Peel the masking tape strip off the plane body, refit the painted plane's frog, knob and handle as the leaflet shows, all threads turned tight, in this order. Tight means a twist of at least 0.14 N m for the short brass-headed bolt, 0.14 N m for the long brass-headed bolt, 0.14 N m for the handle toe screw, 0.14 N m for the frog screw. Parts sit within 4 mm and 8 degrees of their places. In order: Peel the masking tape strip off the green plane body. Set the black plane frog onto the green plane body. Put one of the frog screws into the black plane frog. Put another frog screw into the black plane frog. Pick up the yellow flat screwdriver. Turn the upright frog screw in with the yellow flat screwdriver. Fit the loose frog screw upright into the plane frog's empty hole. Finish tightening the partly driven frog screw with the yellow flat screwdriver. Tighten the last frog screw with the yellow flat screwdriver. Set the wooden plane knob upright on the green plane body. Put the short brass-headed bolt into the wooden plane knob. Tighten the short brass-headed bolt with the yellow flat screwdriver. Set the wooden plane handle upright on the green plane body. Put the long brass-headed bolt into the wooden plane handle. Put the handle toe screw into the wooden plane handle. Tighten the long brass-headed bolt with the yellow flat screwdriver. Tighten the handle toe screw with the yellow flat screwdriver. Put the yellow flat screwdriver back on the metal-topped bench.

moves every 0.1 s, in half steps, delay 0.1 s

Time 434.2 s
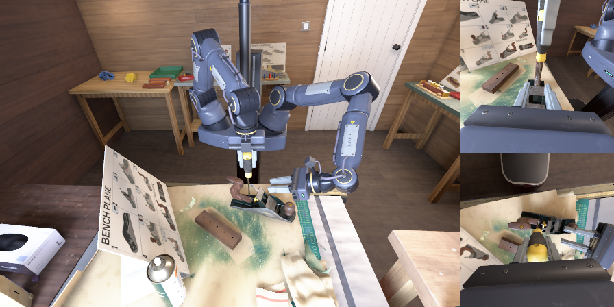C536 R508618391504600499599496491031e476533460 L527634383413538531534500594030e603567424

R499508502500500500500
hold
hold
R499508504502548499500
R499508504504594499500e529502508
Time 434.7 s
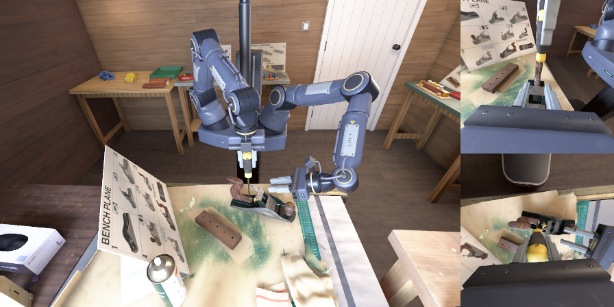C536 R508618391504600499599496489031e475533459 L527634383413538531534500594030e603567424

R499508504506616498500e537502512
R499508502506618498500e538504510
R499508502506618498500e536506510
R499508502506620498500e536508510
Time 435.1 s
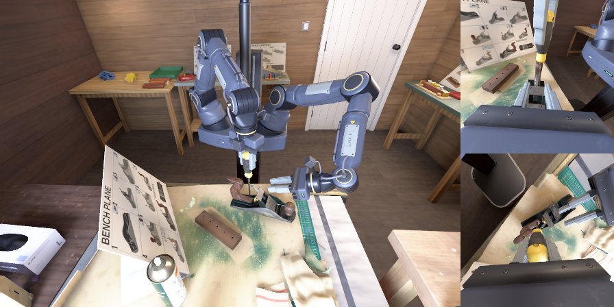C536 R508618391505600499562496421031e481533462 L527634383413538531534500594030e603567424

R499508502506618498500e536508510
R499508502506620500500
R499506502506620500500
R499506502506622500500
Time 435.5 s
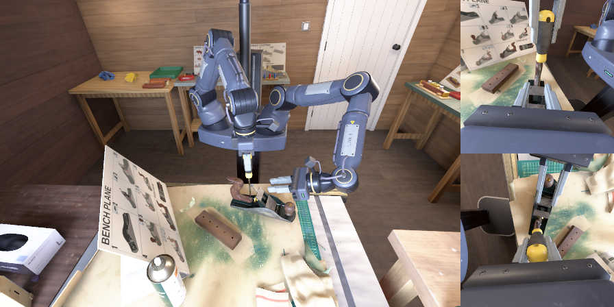C536 R509618391506600499484500401031e487534464 L527634383413538531534500594030e603567424

R499506502506620500500e543514510
R499506504506620500500
R497506505506620500500
R497506503506622500500e542520506
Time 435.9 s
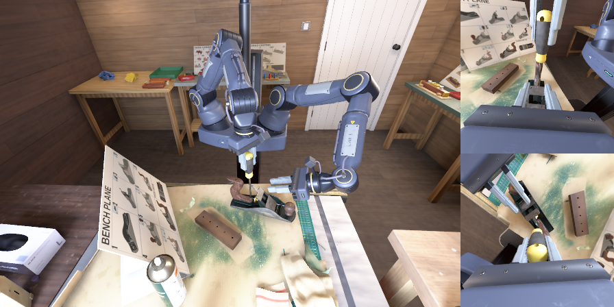C536 R509618391506600498417504445031e494536466 L527634383413538531534500594030e603567424

R497506503508620500500
R497506503508620500500
R497506505508620500500e540528503
R497506505508620500500
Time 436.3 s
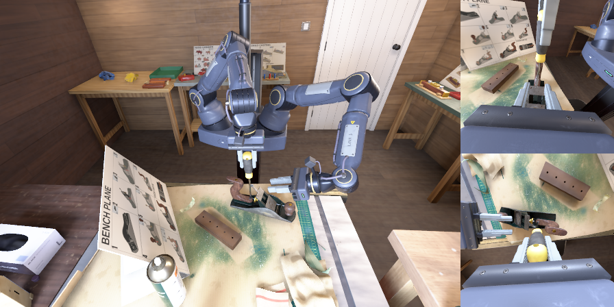C536 R509618390506600497403507525031e501538468 L527634383413538531534500594030e603567424

R499506504508618500500
R499506504508618500500
R499506504508620500500e535532500
R499506504508612498500
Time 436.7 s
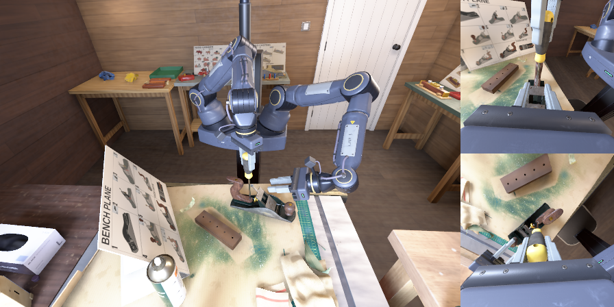C536 R509618390505600497453505588031e507543469 L527634383413538531534500594030e603567424

R499506504506574498500
hold
hold
hold
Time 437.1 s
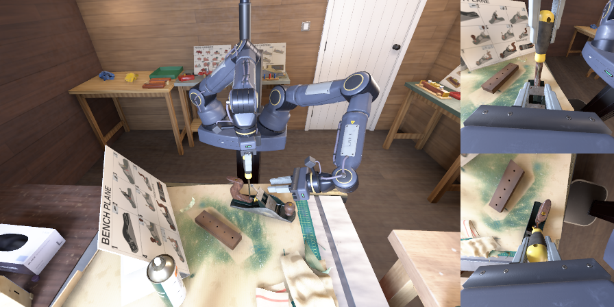C536 R508618390505600497494503600031e511546470 L527634383413538531534500594030e603567424

R500500506502498501500
R500492508502494501500
R500474508502494499500
R499452504
R497438503e488488501
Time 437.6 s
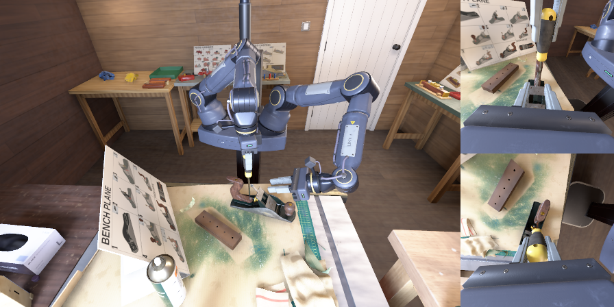C536 R509616391504600498490502600031e510545470 L527634383413538531534500594030e603567424

R494432502500502500500e489490499
R494434502502504499500
R494434502
R497442503500488500500
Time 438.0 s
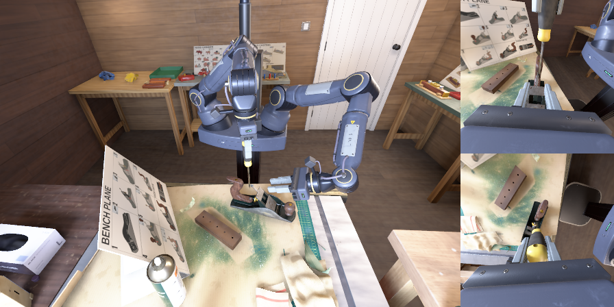C536 R508603391505600499491502600031e508542471 L527634383413538531534500594030e603567424

R499450504501466502500
R501466504501436502500
R501480502501412502500e481496487
R501486504501396502500e484498488
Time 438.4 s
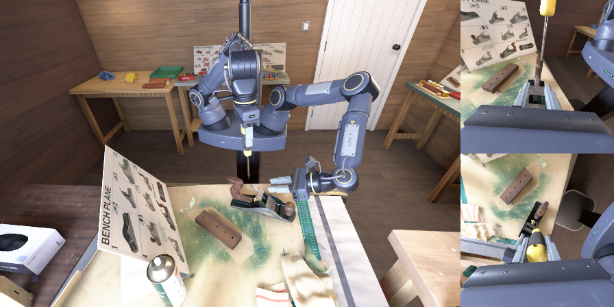C536 R508593391504600500469501595031e503539470 L527634383413538531534500594030e603567424

R503488503499394502500
R502488501499392502500
R502488501497396503500
R502484501496398501500
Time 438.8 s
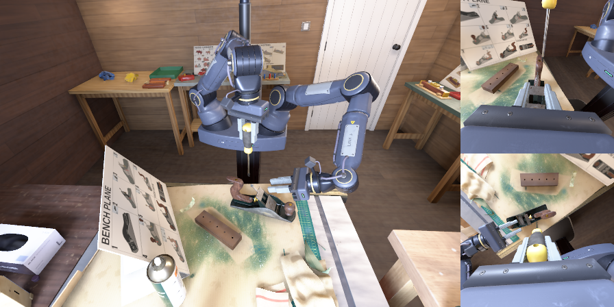C536 R509591391501600502413500549031e500538468 L527634383413538531534500594030e603567424

R504482501498410501500e489496497
R502486501498446501500e496502495
R502494501498478501500
R499498504500496500500
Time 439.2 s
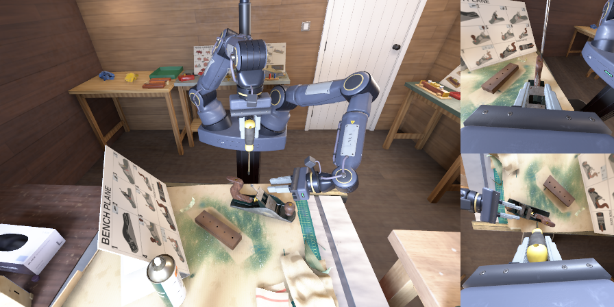C536 R510588391499600500400499491031e497536468 L527634383413538531534500594030e603567424

hold
R497498503500500500500
R499498502500494500500
R499500502500460500500
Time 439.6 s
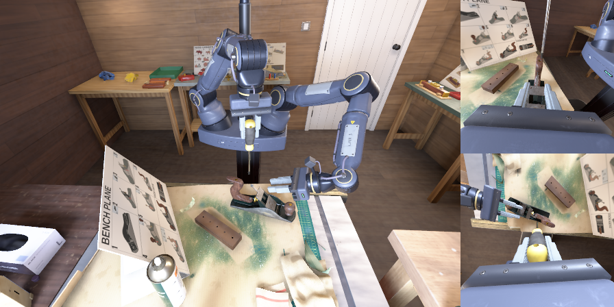C536 R510588391499600500401499489031e497536468 L527634383413538531534500594030e603567424

R497504505500422500500
R497506505500402500500
R497506503500398500500
R499504502499400498500e485494498
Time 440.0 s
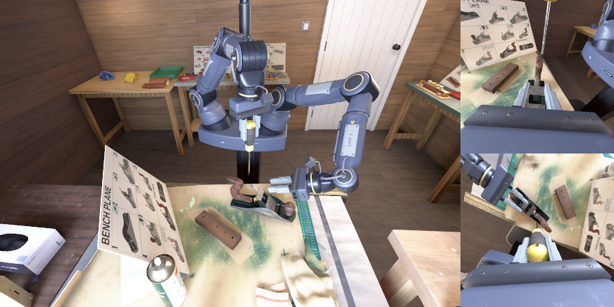C536 R510589391499600500416499446031e495535468 L527634383413538531534500594030e603567424

R499506504499400498500
R497506505498400501500
R497504503498404501500
R497502503500440500500
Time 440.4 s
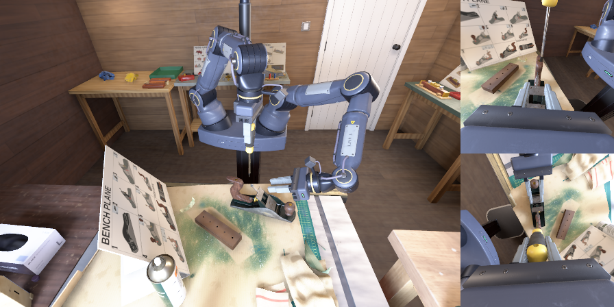C536 R510591391499600499472499404031e491533468 L527634383413538531534500594030e603567424

hold
R499498504500496500500
hold
hold
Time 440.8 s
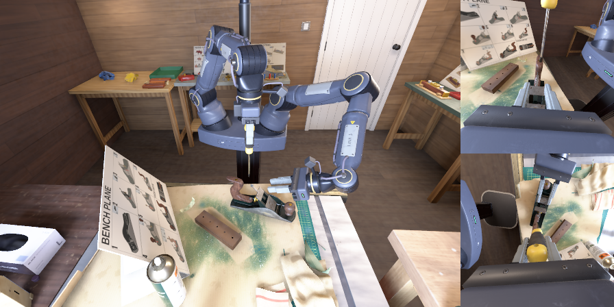C536 R509591391500600499498499400031e489532467 L527634383413538531534500594030e603567424

R499500502500460500500
R499504502500420500500e488500493
R496506501499400498500
R497506503499398498500
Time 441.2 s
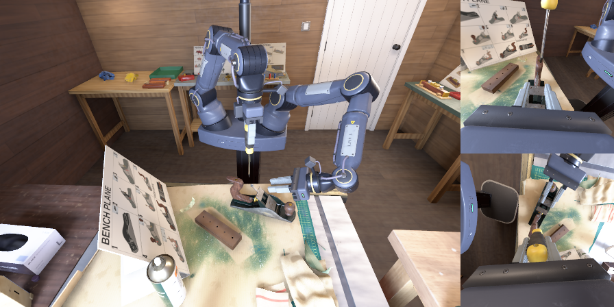C536 R510592391500600499525500403031e487532467 L527634383413538531534500594030e603567424

R499504502500398500500
R499504502500398500500e485500490
R499506502500400500500
R497506503499408498500
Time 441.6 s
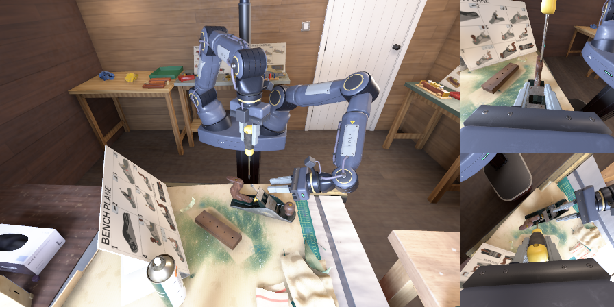C536 R509593391500600500583500445031e483531465 L527634383413538531534500594030e603567424

R497502503499440498500
R497498503499476498500
hold
hold
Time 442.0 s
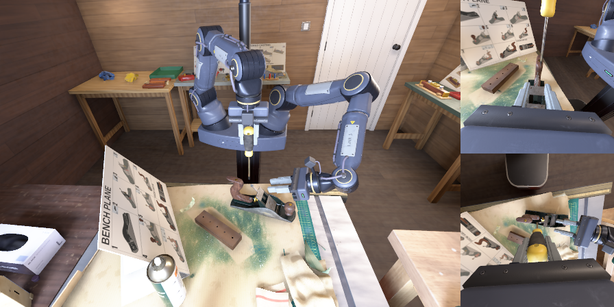C536 R509594391501600500599499486031e480531464 L527634383413538531534500594030e603567424

R492514507497500497500
R486530508495502491500
R488540508
R495542504
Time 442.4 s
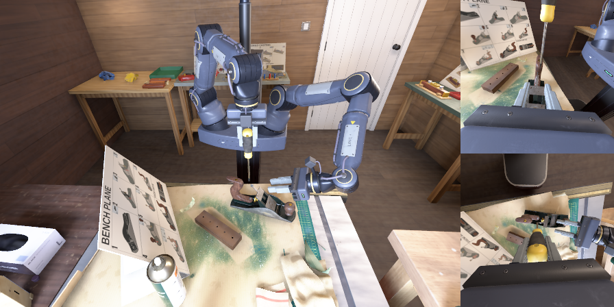C536 R508597391504600498599496486031e478529466 L527634383413538531534500594030e603567424

R501546502e510510493
R501548502e512510492
R501546502
R501546502
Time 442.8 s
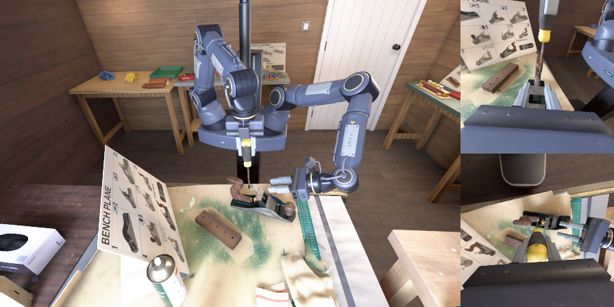C536 R508607391505600498599495485031e478530465 L527634383413538531534500594030e603567424

R501546502
R501542502
R501526502
hold
